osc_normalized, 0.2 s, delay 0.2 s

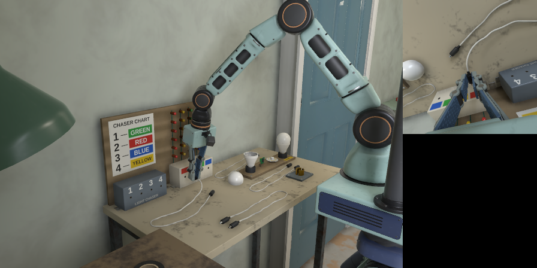R 528 200 66, 19 -2 -98, 7 100 0, 12. Base. Camera -283 953 523, 69 -67 -27, -70 -72 -1

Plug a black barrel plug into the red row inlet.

[0.004, 0.001, -0.006, 0.000, 0.000, 0.000, 1.00, 0.000, 0.000, 0.000]
